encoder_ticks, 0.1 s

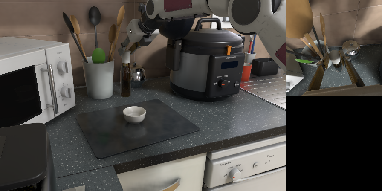R joints 25 49 50 2 29 -1, 820 -360 202, 72 -31 -62, -41 -91 -3, 37. Camera 225 412 405, 51 -77 -38, -83 -56 1
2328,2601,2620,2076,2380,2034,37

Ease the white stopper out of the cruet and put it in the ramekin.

2316,2600,2622,2014,2378,2068,0
